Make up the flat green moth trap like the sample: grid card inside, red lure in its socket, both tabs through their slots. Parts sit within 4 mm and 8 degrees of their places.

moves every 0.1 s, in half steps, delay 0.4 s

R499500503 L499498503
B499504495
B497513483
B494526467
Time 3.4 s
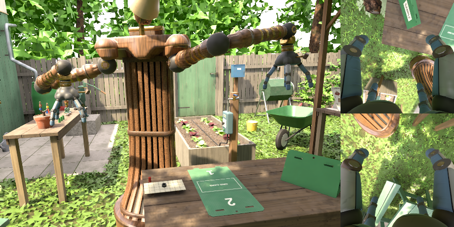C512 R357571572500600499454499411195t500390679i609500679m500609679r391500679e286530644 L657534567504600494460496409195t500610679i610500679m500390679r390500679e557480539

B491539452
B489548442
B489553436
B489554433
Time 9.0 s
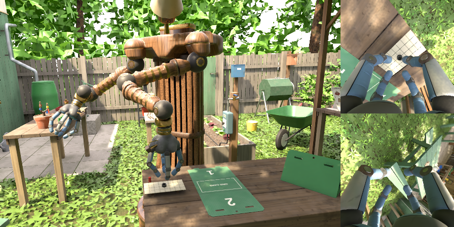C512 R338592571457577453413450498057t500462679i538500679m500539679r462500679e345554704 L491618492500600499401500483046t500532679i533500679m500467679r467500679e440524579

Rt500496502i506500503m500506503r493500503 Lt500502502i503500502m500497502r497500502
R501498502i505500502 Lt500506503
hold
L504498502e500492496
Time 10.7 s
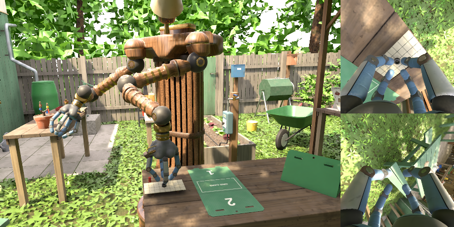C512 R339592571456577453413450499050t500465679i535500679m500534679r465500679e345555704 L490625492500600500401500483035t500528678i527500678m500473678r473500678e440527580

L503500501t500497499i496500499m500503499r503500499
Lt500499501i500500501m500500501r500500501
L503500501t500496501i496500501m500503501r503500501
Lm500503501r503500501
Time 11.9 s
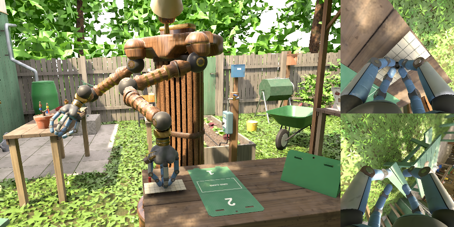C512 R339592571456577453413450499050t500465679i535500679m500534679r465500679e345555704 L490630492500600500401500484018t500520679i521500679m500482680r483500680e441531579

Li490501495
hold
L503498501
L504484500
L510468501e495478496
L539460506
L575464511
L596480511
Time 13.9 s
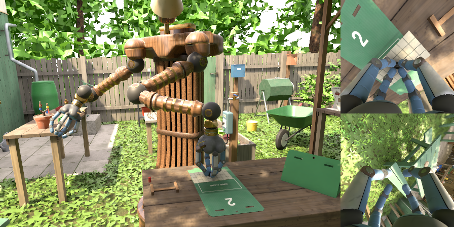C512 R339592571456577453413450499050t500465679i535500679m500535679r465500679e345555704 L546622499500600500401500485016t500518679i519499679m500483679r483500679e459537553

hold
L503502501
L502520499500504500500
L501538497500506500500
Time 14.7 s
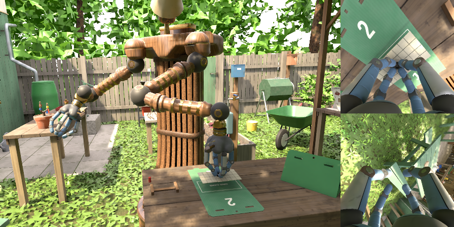C512 R338592571456577453413450499050t500465679i535500679m500535679r465500679e345555704 L553624500500600500401500486016t500519679i519500680m500483679r483500679e463539549

L503512501t500498499i497500499m500502499r502500499
Lt500501500i501500500m500499500r499500500
Lt500501500i502500500m500499500r499500500
Lt500502499i503500500m500498499r499500499
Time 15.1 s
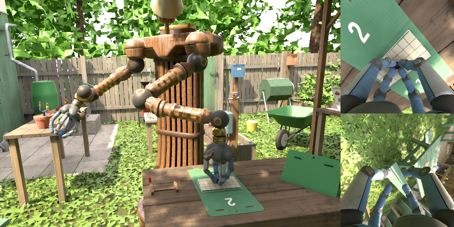C512 R338592571456577453413450499050t500465679i535500679m500535679r465500679e345555704 L552632499500600500401500489016t500519679i519500680m500483679r483500679e464544550

Lt500503499i503500500m500498499r498500499
Lt500506500i508500501m500494500r494500500
Lt500507500i510501500m500493500r492500500
Lt500505500i510501500
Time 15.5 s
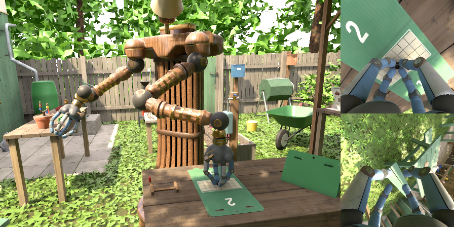C512 R338592571456577453413450499050t500465679i535500679m500535679r465500679e345555704 L553634499500600500401500489019t500520679i520499679m500481679r481500679e464545550

Li508501500r497500500
Li501500500
hold
Lt500497499i494500498m500505498r505500498
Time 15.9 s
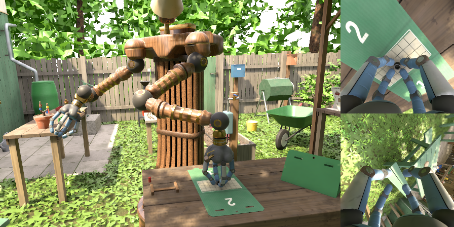C512 R338592571456577453413450499050t500465679i535500679m500535679r465500679e345555704 L553634499500600500401500489031t500526679i526500679m500476678r475500678e464545550

Lt500494497i491500496m500508496r508500496
Lt500495498m500508497
L503498501t500502502i502500502m500496502r496500502
L503482501t500503502i503500502m500497502r497500502
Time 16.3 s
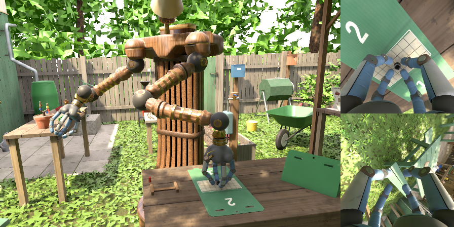C512 R338592571456577453413450499050t500465679i535500679m500535679r465500679e345555704 L553634499500600500401500489034t500527678i529500679m500474678r474500678e464545550

L498462501t500504502i505500503m500493503r494500503
L477448505i502500501
L450446510
L423462512e446462550
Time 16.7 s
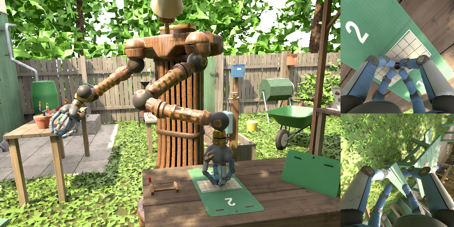C512 R338592571456577453413450499050t500465679i535500679m500535679r465500679e345555704 L553633499500600500401500489027t500524678i524500677m500478677r478500677e464545550

L406486515e443466563
L397498516e445472571
L396500514501498502500e449474574
L398498513e455474572
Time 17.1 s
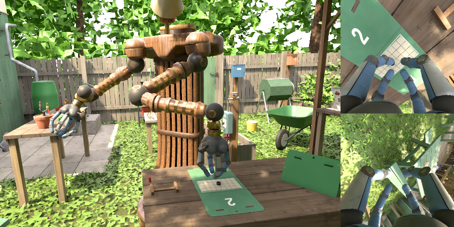C512 R339592571456577453413450499050t500465679i535500679m500535679r465500679e345555704 L545623500500600499401500489034t500527679i526500678m500474678r474500678e459539553

L399498515e459474575
L399498515500498500500e464470571
L399498515
L396498514
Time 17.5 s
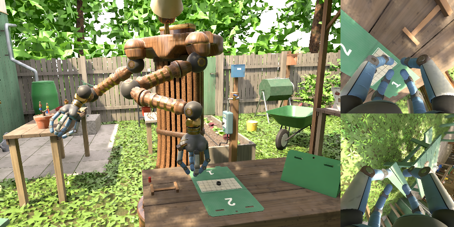C512 R338592571456577453413450499050t500465679i535500679m500535679r465500679e345555704 L521622503500600499401500488034t500527679i526500678m500473679r474500678e447532569

L397498516
L401498514501498502500
L405496514
L427498512
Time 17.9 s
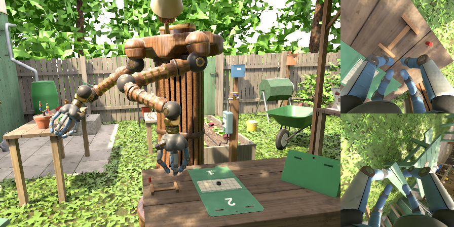C512 R338592571456577453413450499050t500465679i535500679m500535679r465500679e345555704 L501621506501600499401500487034t500527679i526500678m500473679r474500678e438526585

L453498508e494486520
L479498504
hold
hold
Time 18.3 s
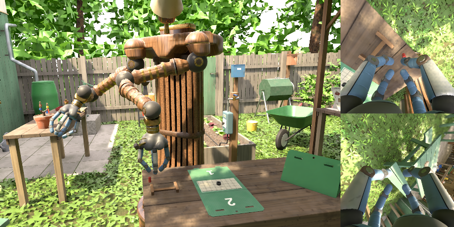C512 R338592571456577453413450499050t500465679i535500679m500535679r465500679e345555704 L476621509500600500401500486034t500527679i526500678m500473679r474500678e434522598

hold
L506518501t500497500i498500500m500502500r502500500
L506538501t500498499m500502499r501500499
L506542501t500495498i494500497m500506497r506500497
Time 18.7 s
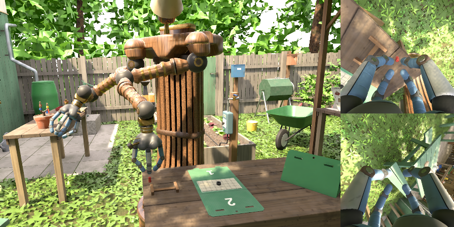C512 R338592571456577453413450499050t500465679i535500679m500535679r465500679e345555704 L472621510500600500401500486034t500527679i526500678m500473679r474500678e433520602

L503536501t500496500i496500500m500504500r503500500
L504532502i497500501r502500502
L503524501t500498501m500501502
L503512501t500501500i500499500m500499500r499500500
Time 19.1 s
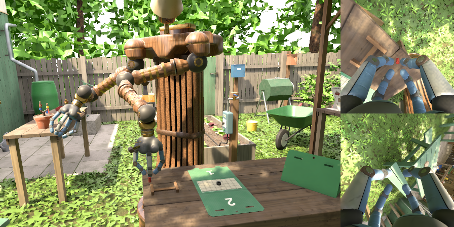C512 R338592571456577453413450499050t500465679i535500679m500535679r465500679e345555704 L472626510500600500401500486030t500525678i525500678m500475678r475500678e434523601

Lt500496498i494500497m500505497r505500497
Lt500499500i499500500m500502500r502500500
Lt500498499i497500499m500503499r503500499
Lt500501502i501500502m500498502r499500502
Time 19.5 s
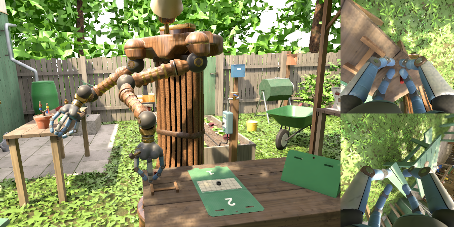C512 R338592571456577453413450499050t500465679i535500679m500535679r465500679e345555704 L472633510500600500401500486023t500521679i522500679m500478679r478500679e435527601

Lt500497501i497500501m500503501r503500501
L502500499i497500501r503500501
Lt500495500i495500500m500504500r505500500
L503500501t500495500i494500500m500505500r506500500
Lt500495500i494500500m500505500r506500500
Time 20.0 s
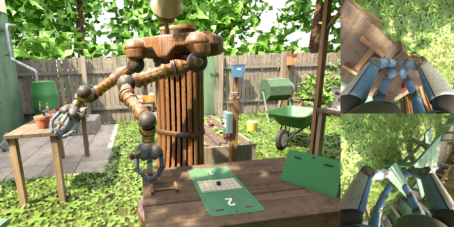C512 R338592571456577453413450499050t500465679i535500679m500535679r465500679e345555704 L473633510500600500401500486019t500519678i519500678m500481678r480500678e435527601

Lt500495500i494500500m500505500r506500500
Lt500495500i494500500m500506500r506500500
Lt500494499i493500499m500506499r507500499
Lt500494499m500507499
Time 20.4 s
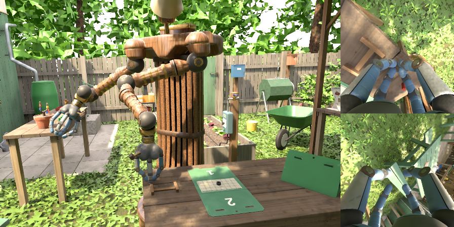C512 R338592571456577453413450499050t500465679i535500679m500535679r465500679e345555704 L472633510500600500401500486012t500515679i515500679m500484679r484500679e435528600

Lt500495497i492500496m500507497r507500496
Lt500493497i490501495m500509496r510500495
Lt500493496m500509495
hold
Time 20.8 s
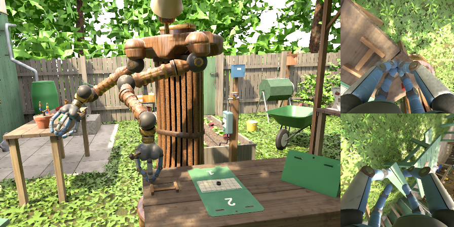C512 R338592571456577453413450499050t500465679i535500679m500535679r465500679e345555704 L472633510500600500401500486005t500511680i512500681m500487681r488500681e435528601

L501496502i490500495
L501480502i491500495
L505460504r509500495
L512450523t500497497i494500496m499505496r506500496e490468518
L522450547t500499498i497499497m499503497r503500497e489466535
